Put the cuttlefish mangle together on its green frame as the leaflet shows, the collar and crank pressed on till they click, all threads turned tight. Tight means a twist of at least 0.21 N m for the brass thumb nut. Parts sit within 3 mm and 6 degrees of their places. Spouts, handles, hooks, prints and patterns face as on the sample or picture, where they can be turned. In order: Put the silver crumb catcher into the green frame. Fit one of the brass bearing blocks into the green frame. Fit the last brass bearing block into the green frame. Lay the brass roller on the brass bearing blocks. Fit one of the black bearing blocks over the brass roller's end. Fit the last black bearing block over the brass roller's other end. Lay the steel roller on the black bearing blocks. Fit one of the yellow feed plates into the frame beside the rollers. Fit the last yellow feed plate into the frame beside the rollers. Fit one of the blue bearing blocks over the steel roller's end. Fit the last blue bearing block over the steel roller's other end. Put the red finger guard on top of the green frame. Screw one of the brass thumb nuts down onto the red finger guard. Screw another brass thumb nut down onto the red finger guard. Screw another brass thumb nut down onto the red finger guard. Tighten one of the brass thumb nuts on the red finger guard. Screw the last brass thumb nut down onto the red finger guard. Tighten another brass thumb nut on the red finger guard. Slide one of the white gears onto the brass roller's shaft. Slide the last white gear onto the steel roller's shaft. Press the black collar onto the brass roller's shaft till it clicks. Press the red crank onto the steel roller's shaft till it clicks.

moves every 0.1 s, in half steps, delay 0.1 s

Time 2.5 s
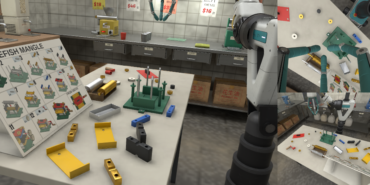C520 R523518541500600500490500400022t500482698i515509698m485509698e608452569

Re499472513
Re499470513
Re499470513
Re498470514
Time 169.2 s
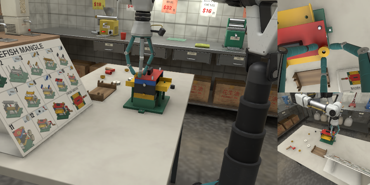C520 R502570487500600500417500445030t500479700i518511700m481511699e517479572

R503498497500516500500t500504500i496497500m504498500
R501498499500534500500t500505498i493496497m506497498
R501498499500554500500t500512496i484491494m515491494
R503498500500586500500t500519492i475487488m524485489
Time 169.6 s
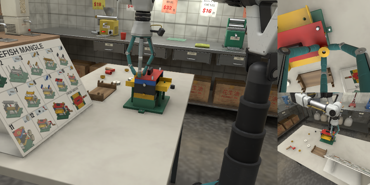C520 R502570487500600500409500458023t500483699i516509700m484510699e517479572

R503496497501612501500t500520492i473486488m524484489e502494504
R503496497501630501500t500519493
R503496497500636500500
R501496499500638500500i474487489e502494504
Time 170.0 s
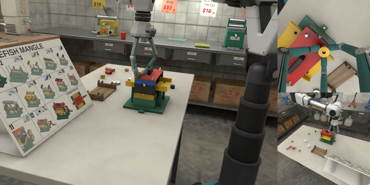C520 R502570487500600500403500525021t500484698i515508699m485509699e517478572

R503496500500638500500
R503496500500638500500
R503496500500638500500
R503496500500638500500e501494501
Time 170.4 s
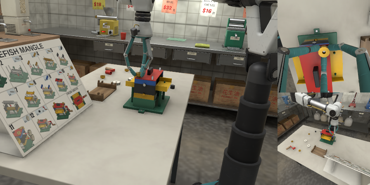C520 R502570487500600500455500589021t500484698i515508699m485509699e517478572

R503496500501636501500
R504496498501636501500
R504496498500638500500
R503496500500638500500
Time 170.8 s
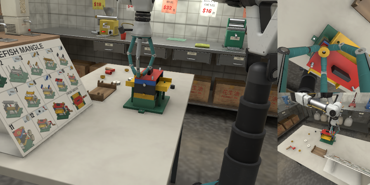C520 R501570487500600500537500593021t500484698i515508699m485509699e517476571

R503496500500638500500e502496504
R504496498500636500500
R504496498500638500500
R504496498500638500500e501492501
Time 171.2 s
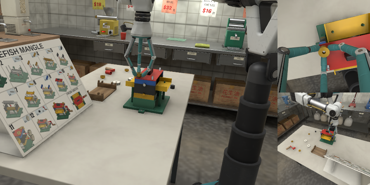C520 R501570487500600500594500533021t500484698i515508699m485509699e517476571

R504496498500638500500
R504496498500636500500
R504496498500636500500
R504496498500638500500e501492501
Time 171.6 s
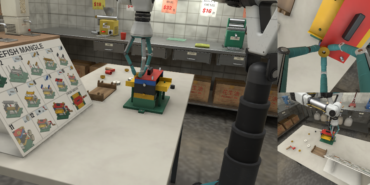C520 R501570487500600500587500451021t500484698i515508699m485509699e517475571

R504496498500638500500
R503496497500638500500
R503496497500630500500t500518494i473488489m524484489
R503496497500590500500
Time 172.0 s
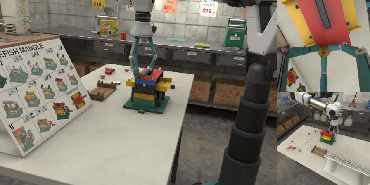C520 R502570487500600500521500402021t500484698i515509699m485509699e517473571

R503496497500546500500
hold
R501496499
hold
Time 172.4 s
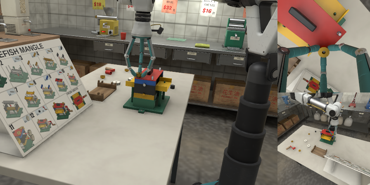C520 R502570487500600500491500400021t500484698i514509699m484508699e517473571

R501496499500498500500t500514495i481490492m519489492
R501496499500494500500t500505499i493496498m506496498
R501496499500486500500t500499500i501500500m499500500
R501496499501468501500t500499500i501501500m499501500
R501498499501444501500t500499500i501501500m499501500
